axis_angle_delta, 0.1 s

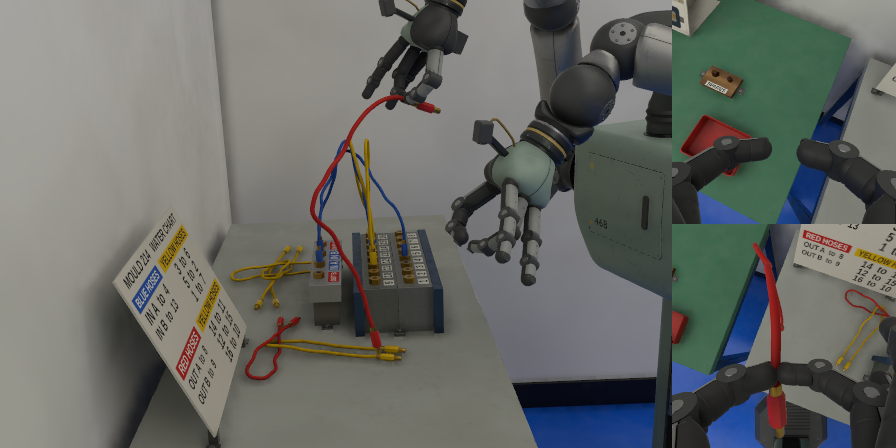R 562 8 535, 47 1 -88, 5 -100 1, 0, tips 0 -14 130, 23 78 145, 0 2 131, -23 77 145. L 624 300 401, 70 0 -71, 0 -100 0, 17, tips 0 18 129, 23 -102 129, 0 -16 130, -23 -103 129. Base. Camera 1083 1113 726, -33 -90 -30, -93 36 -5

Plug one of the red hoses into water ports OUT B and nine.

right position: 0.0 0.2 0.0; rotation: -0.21 -0.90 -0.39 0.1; gripper: 0.1; thumb: 0.0 1.9 -1.4; index: 0.0 0.0 0.1; middle: 0.0 -2.7 -2.5; ring: 0.0 0.0 0.0
left position: 0.0 0.1 0.0; gripper: 1.7; thumb: 0.0 0.0 0.0; index: 0.0 0.0 0.0; middle: 0.0 0.0 0.0; ring: 0.0 0.0 0.0
base: 0.9 4.3 -4.6
